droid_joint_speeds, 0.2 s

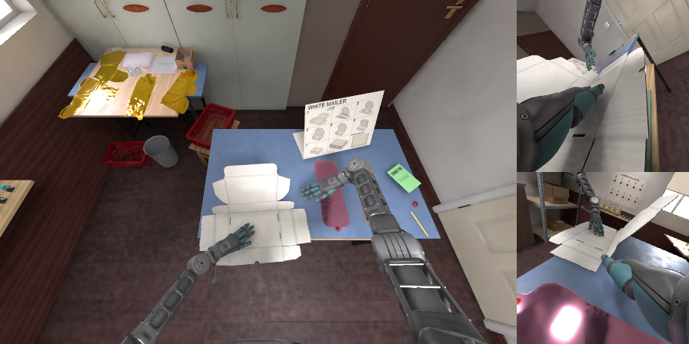R joints 33 23 -17 42 64 -94 -100, 484 -323 819, -26 -1 -97, -6 100 1, 27, tips 55 104 74, 26 139 103, 5 153 102, -17 145 97. L joints -27 24 -25 96 75 -20 -83, 289 92 745, 25 -23 -94, -55 77 -33, 23, tips 53 -103 77, 26 -136 104, 4 -146 109, -18 -136 106. Torso joints 495. Base. Head 0 64. Camera 223 -1 1638, 44 0 -90, 0 -100 0

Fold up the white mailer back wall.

[0.04, 0.00, 0.00, -0.07, -0.01, 0.01, -0.04, 0.70, 0.000, 0.000, 0.000, 0.005, 0.013, -0.015, 0.000, 0.000, 0.000, 0.000, 0.000, 0.000, -0.18, -0.12, 0.23, 0.52, -0.70, -0.40, 0.59, 0.99, 0.002, -0.004, -0.005, 0.002, 0.007, 0.003, 0.002, 0.005, 0.005, 0.008, 0.007, 0.005, 0.003, 0.000, 0.000, 0.00, 0.00, 0.00]
